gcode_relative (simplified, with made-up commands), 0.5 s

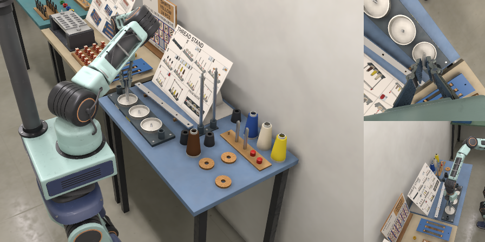R 376 492 117, 0 0 -100, -92 40 0, 13. Base. Camera -187 -1024 1151, 38 69 -62, 87 -49 0

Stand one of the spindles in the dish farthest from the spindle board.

G91 G1 X0.0 Y0.0 Z-8.1 A0.0 B-0.2 C0.0 S0.0
